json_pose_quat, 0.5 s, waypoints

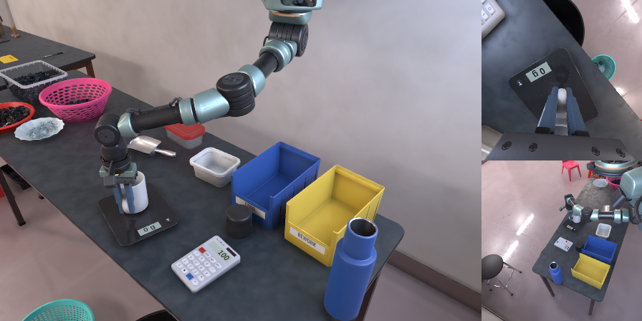R 342 -456 68, 0 0 -100, -7 -100 0, 14. Camera 1094 -210 737, -82 6 -57, 7 100 1
{"arm": {"position": [0.342, -0.456, 0.068], "rotation": [0.001, 0.999, -0.035, 0.000], "gripper": 0.014}}

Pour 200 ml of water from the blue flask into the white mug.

{"arm": {"position": [0.342, -0.456, 0.062], "rotation": [0.002, 0.999, -0.032, 0.000], "gripper": 0.038}}
